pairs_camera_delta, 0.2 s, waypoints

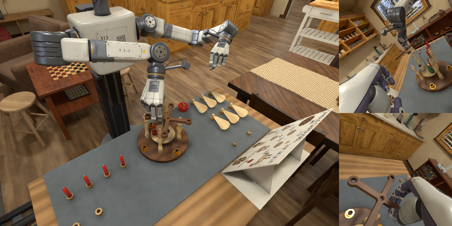R -40 12 702, 1 76 65, -15 65 -75, 9, tips 15 35 124, 23 59 125, 6 59 125, -10 43 56, -22 41 51. L 198 -200 897, -18 92 34, 37 -26 89, 18, tips 17 -24 107, 17 -70 108, 7 -44 74, -10 -40 66, -21 -39 59. Base. Camera 746, 2 -74 -68

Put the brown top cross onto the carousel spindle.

R: position x=-11 y=-45 z=+20 rotation rx=+0.0 ry=-0.2 rz=-0.4 grip=-9 thumb thumb_x=+2 thumb_y=+15 thumb_z=-4 index index_x=-1 index_y=-8 index_z=-2 middle middle_x=-1 middle_y=-6 middle_z=-2 ring ring_x=+0 ring_y=+0 ring_z=+0 little little_x=+0 little_y=+0 little_z=+0 | L: position x=+0 y=+0 z=+0 grip=+1 thumb thumb_x=+0 thumb_y=+0 thumb_z=+0 index index_x=-1 index_y=+0 index_z=-1 middle middle_x=+0 middle_y=+0 middle_z=-1 ring ring_x=+0 ring_y=+0 ring_z=+0 little little_x=+0 little_y=+0 little_z=+0
